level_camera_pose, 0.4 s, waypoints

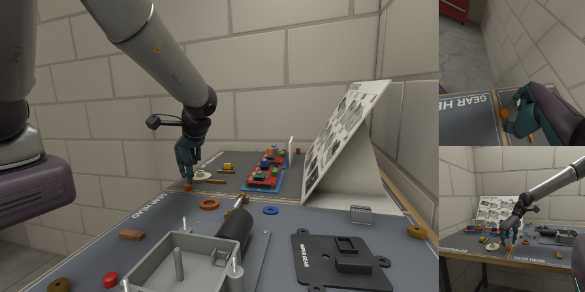R -106 220 629, 0 100 1, -43 -1 90, 22, tips 15 21 124, 16 73 125, 6 43 74, -10 40 66, -22 39 60. Camera 263, -1 22 98, 100 7 0
R474555407500600501457499590022t500500500i500500500m500500500r500500500l500500500

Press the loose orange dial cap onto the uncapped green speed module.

R474561408500600499456501590015t500506500i500496500l501501499
